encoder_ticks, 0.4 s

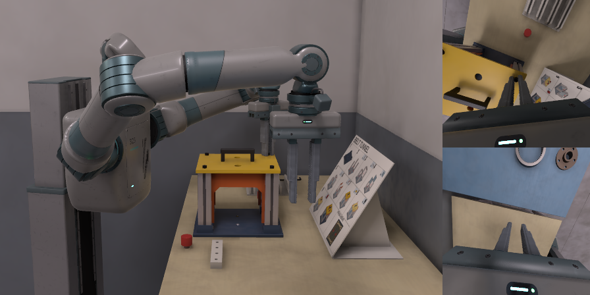R joints 134 45 -128 73 -61 94 92, 646 -447 277, 0 0 -100, -96 -28 0, 26. L joints 109 51 -82 120 112 -103 -155, 480 247 216, 0 0 -100, 74 67 0, 12. Torso joints 554. Base. Camera 720 -1487 580, -22 96 -20, 97 22 0
3570,2564,586,2878,1354,3123,3096,26,3290,2623,1110,3414,3320,881,281,12,554,0,0,2048

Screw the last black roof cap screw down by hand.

3570,2564,586,2878,1354,3123,3096,26,3289,2622,1110,3414,3321,879,280,26,554,0,0,2048
